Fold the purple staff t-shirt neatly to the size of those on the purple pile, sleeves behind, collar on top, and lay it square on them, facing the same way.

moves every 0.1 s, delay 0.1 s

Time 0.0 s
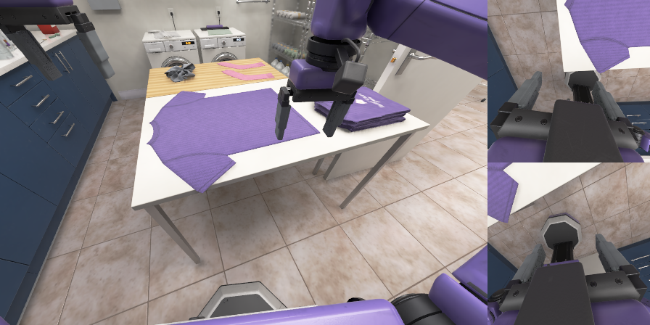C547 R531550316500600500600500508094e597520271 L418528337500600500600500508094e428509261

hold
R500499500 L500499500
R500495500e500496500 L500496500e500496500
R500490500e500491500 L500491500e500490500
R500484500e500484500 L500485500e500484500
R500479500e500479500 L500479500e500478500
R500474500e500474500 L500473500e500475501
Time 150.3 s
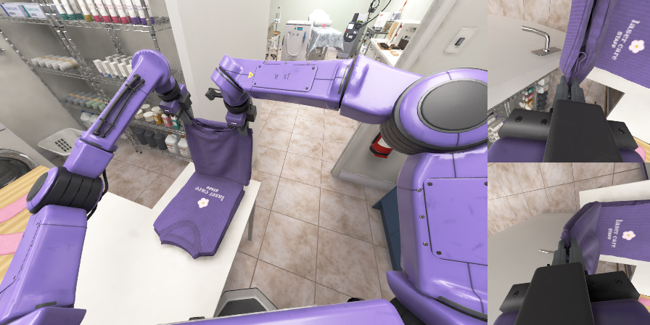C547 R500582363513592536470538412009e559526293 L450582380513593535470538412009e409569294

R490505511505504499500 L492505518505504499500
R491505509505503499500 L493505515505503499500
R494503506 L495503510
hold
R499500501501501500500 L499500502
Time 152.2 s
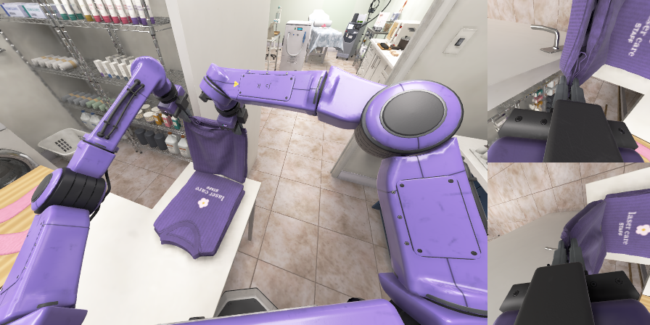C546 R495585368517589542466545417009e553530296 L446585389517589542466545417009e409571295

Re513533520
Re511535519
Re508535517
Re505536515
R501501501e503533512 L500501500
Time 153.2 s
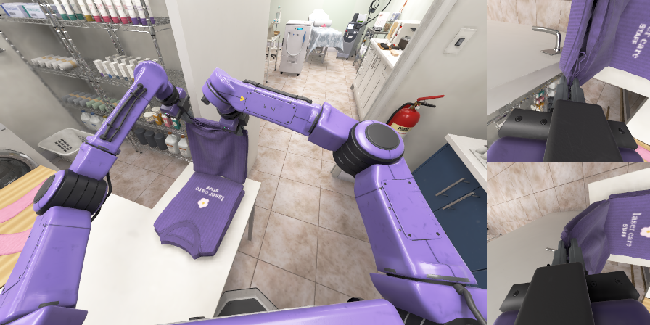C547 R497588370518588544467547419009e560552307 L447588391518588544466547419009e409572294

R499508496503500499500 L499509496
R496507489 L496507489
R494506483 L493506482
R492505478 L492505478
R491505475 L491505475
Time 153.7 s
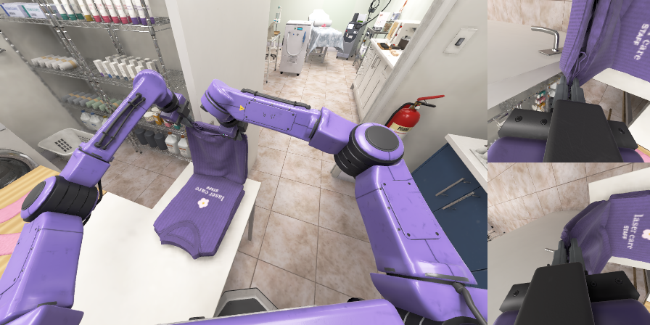C547 R496591368519586547467550420009e561554307 L446591388519586547467550420009e404574292

R490505475 L490505475501501500500
R490505475501501499500 L490505476e476509483
R490505476502501499500 L490506476502501499500e476510482
R490505475 L491506475e478511482
R490505475502500499500 L490505475502500499500
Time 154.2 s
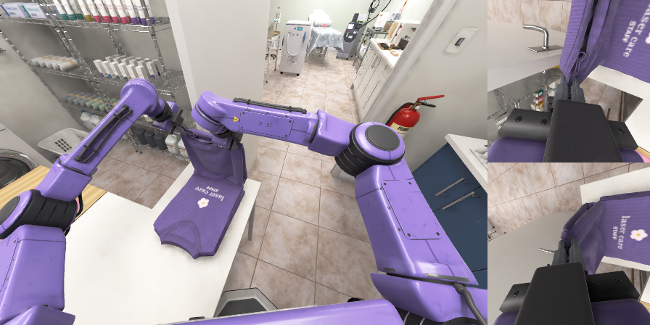C547 R492593359519586547467551421009e561553307 L443593380520586548467551421009e394577285

R490506474502500499500 L490506474502500499500
R490506474502500499500 L490506474
R490507474503500499500 L490507473502500499500
R490508473503500499500 L490508474502500499500
R490510473503500499500 L490510474503500499500
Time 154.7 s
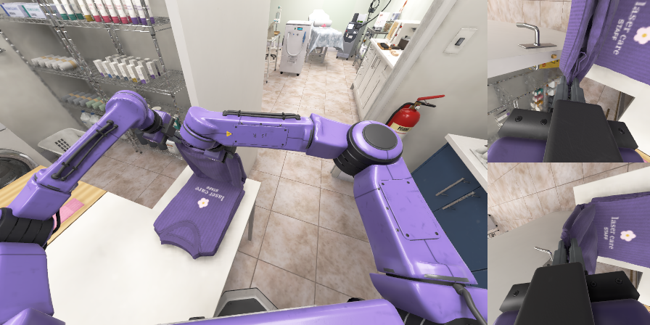C547 R488595349520584550468554422009e559552307 L439595370521584550468554422009e384580277

R490511473503500499500 L490510474503500499500
R490512473503500499500 L490512473503501499500
R490513473503500498500 L489513473503501499500
R490515473503500498500 L489515473503501499500
R490516474503501498500 L489516473504500498500
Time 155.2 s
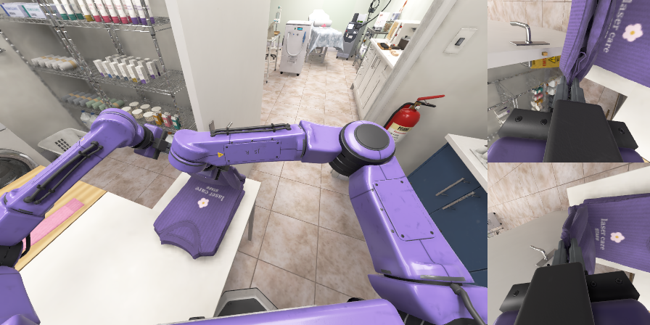C547 R484600338522582554469558424009e556552307 L434600358522581554468558425009e376582266

R490517474504500499500 L490517474
R490517475504500499500 L490517474503500498500
R490518475504500499500 L491518475503500499500
R491518476503500499500e484509500 L491518476504500499500
R491519477503500499500 L492519477504500499500
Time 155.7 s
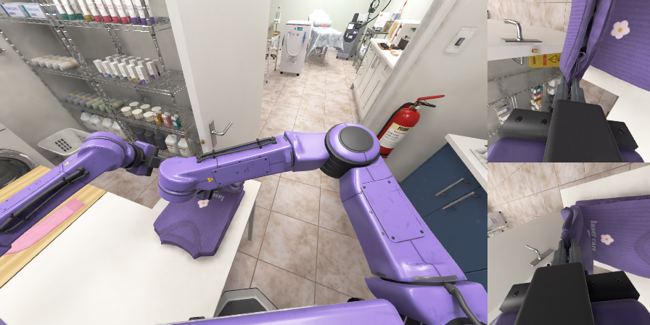C547 R479607328523579557470562427009e550553307 L430607348524578557470562428009e369581252

R492519478503500499500 L491519479503500499500
R492520480503500499500 L492520480503500499500
R492521480503500499500 L492521481503501499500
R493522481503500499500 L493522481503501499500
R493523481503500499500 L493522482503500499500
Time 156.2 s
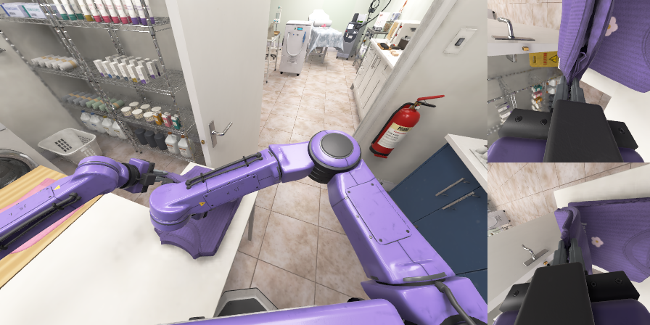C547 R476615320525576560471565430009e543557307 L427615340525575561471566430009e365578239

R494523483503500499500 L493523482502500499500
R494524484503500499500 L494524483502500499500
R494524485503500499500 L494524484502500499500
R494524485 L495524485503500499500
R495523486502500499500 L495524486503500499500
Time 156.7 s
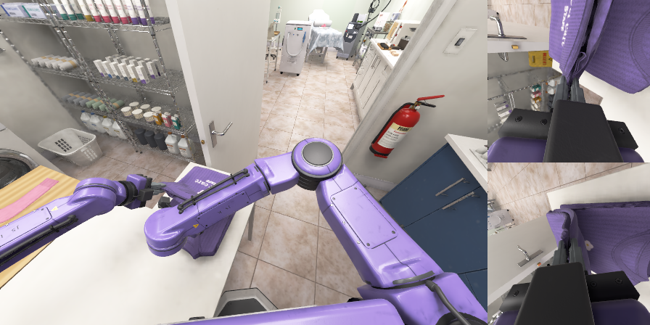C547 R474624314526574563472568432009e536561305 L424623334526574563471568432009e364574230

R495523487502500499500 L495523488503500499500
R496523489503500499500 L495523489
R496522490 L496522490502500499500
R497521491502500500500 L497522491502500499500
R497521492502500500500 L497521492502500499500
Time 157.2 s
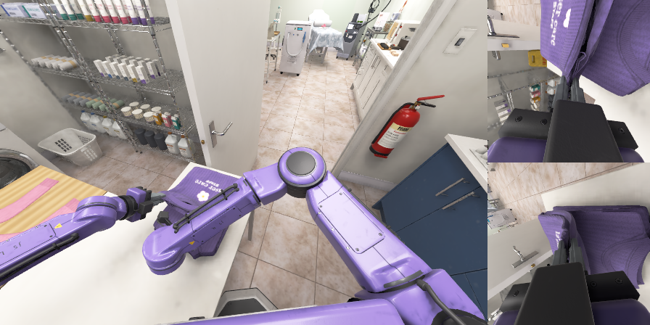C547 R472633309527571565473570434009e530566304 L422633330527571565473570434009e364572225

R498520493 L498520493502500499500
R498520494502500499500 L498519494
R498518494 L498519494
R498518495502500499500 L498518495502500499500
R498517495 L498517495
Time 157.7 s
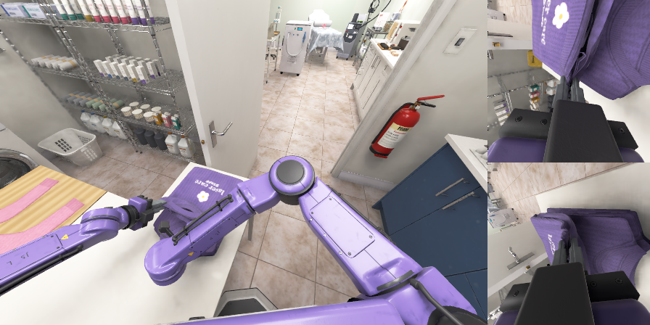C547 R470641306527569567474572436009e526571302 L421641327528569566473572436009e364572224

R499515496 L499515496
R499513496501500500500 L499513497
R500509498 L500509498
hold
hold
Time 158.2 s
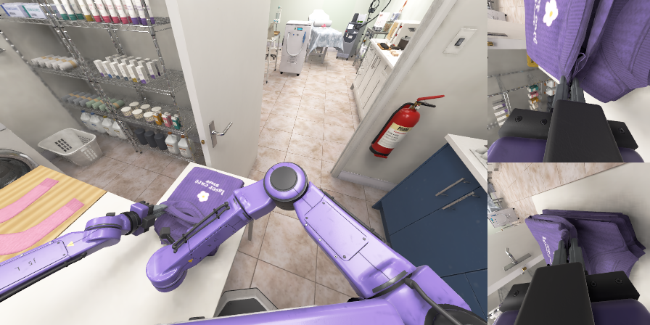C546 R470646305528568567474573437009e524575301 L421646326528568567474573437009e364573224

hold
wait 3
R500503498499500500500 L499502498499500501500
R499506496497500501500 L499505496497500501500
R499508494495500502500 L498508494495500502500
R498508493494500503500 L498509494495500502500
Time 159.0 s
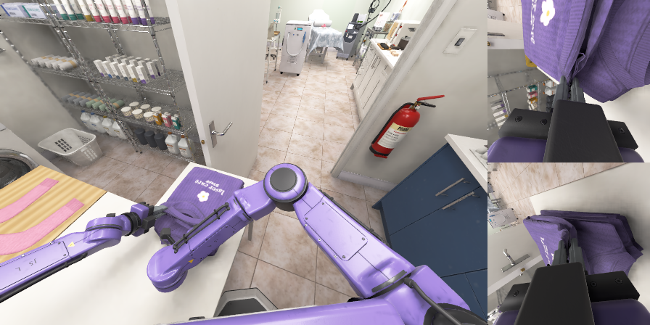C546 R470648304527570566474572435009e524576301 L420648325528570566473572436009e364573225

R499507494495500503500 L498508494495500503500
R499506495495500502500 L499506495495500502500
R499505496495500502500 L499505496495500502500
R499505496495500502500 L499504497495500502500
R499505496495500502500 L499504497495500502500
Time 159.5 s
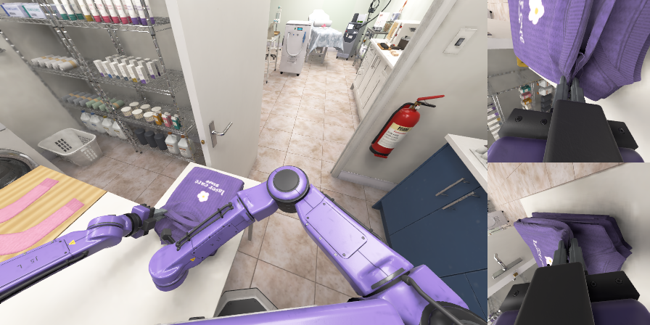C546 R469651302525575561471566430009e526579302 L420651323525575561471566431009e364574225

R500504496495500502510 L499504497495500502507
R500502498495500502506 L500502498495500502500
R500499499494500502515 L500500499494500503516
R500498500494500503500 L501498500494500503500
R501498501494500503525 L501498501494500503515
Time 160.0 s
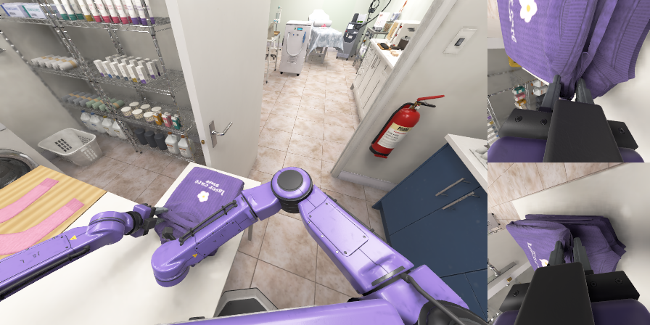C546 R469652301523580555470560426030e529581303 L419651322523580556469560426030e364575226

R501498501494500503500 L501497501494500502500
R500497501494500502510 L501497501493500502510
R500497500491500503500 L500497500491500503500
R499498499489500504510 L499498498488500505510
R499498498486500506500e521515505 L499498497487501506500
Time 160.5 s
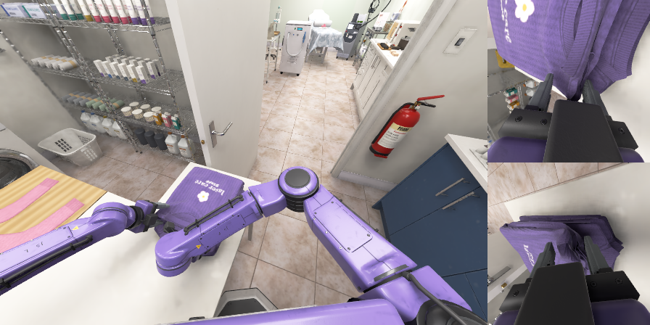C546 R469651302520586548467551421065e534583305 L420651322520586548468552421065e364576229

R499498498486500506500 L500498497486501506500
R500499498
L500499499494500502500
R500500499498500501500
hold
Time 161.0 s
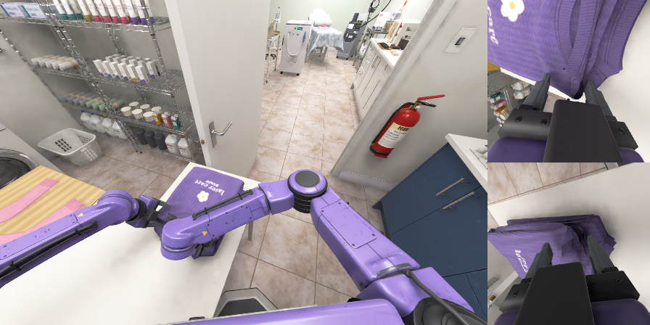C547 R469650301514593535465538414065e540587306 L419650321515592535464538415065e365579234

hold
hold
R499500501496500501500 L503500500496500502500
R497500502493500503500 L504500499493500503500
R495500503490500504500 L506500499490500504500e505515519
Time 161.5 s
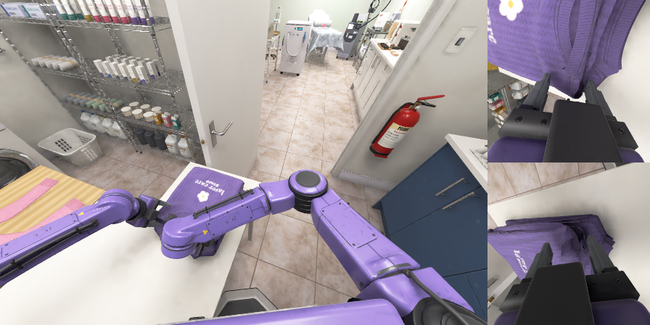C546 R468650301514593533465536414065e541587306 L419650321514593533464536414065e365579235

R494500505489500505500 L507500499488500505500e505516521
R494500504488500505500 L507501499488500505500
R494500504488500505500 L507500499488500505500
R495500504488500505500 L506500499488500505500
R494500503488500505500 L506499498488500505500
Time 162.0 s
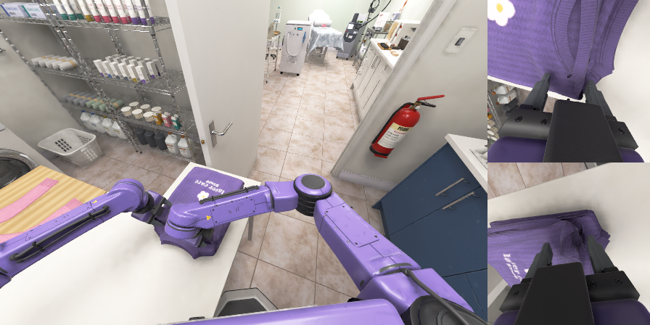C547 R466650302508598518463520409065e544591306 L422650321508598519462520410065e367585243

R494500498490500504500 L503500495490500504500
R494501493493500503500 L499500491493500503500
R494501488495500502500 L496501487494500502500
R494501485496500502500 L494500485495500502500
R494501484495500502500 L494501484495500502500
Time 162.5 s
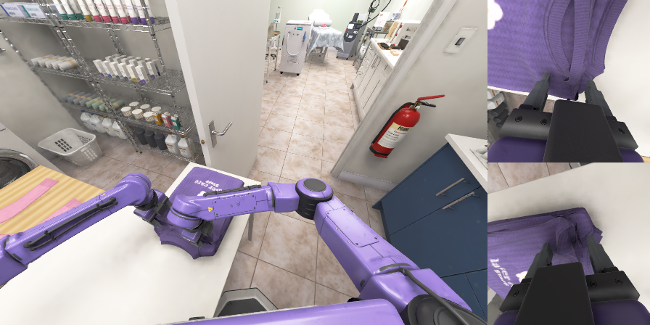C547 R464650301503600507462508408065e546595305 L422650318504600507462508408065e369587248

R494501485495500502500 L494501485496500502500
R494501485495500502500 L495501485496500502500
R494501485496500502500 L495501485496500502500
R494501485497500501500 L494501485
R494501485 L494502485
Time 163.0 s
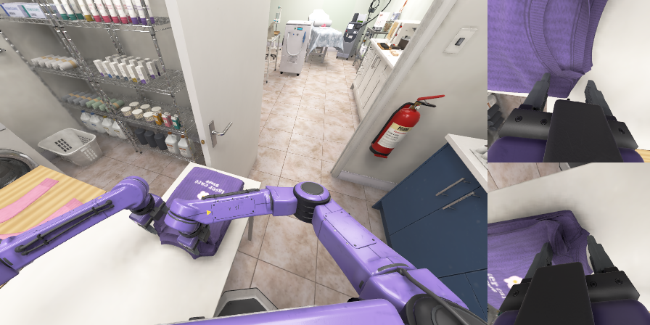C547 R462651295501600501462501407065e545597304 L420651312501600502462502408065e368585246

R494502485 L494502485
R494503485 L494502485499500500500
R495503485 L494502485
R495502485e493507495 L494502485
R495502485 L494502485
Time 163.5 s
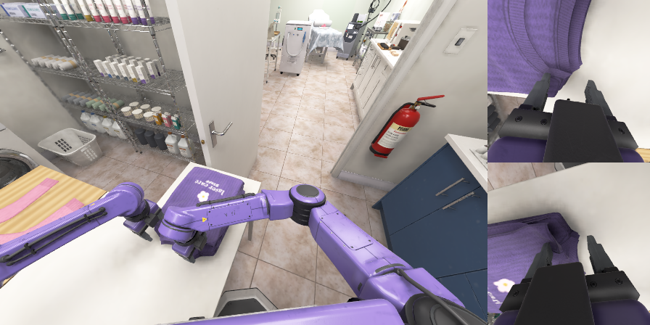C547 R459652290500600500462500408065e542599303 L418651307500600500462500408065e366583241

R494502485 L494502485
R494502485 L495502485
R494502485 L494502485
R494502485 L495502485
R494502486 L494502485
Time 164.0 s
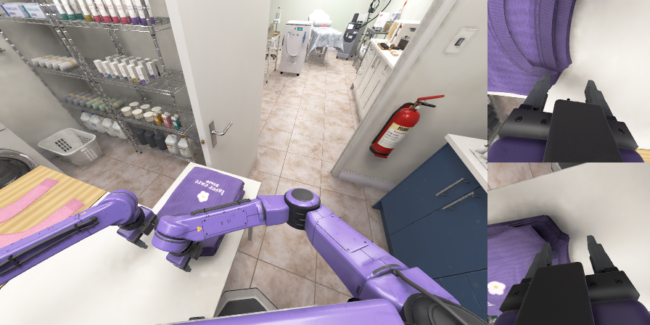C547 R457653283500600500462500407065e539601301 L415652300500600500462500408065e365580236

R494501485 L494502485
R494501485 L494501485
R494501485 L494501485
R494500486 L495500486
R496493488 L495493489
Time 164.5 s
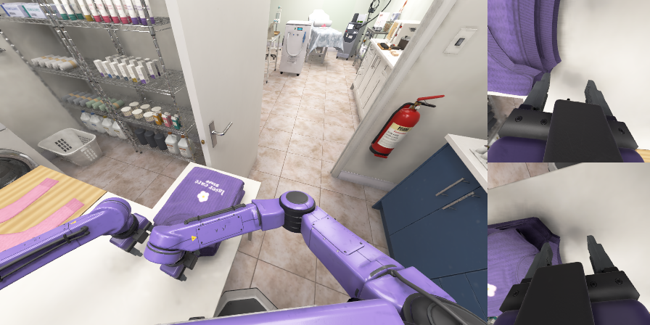C546 R454653277500600500462500407065e535602299 L413653295500600500462500408065e364576230

R497485491 L497484491
R498477493 L498477494
R498474495 L498474494
R498473495 L498473495
R498474495 L498474495
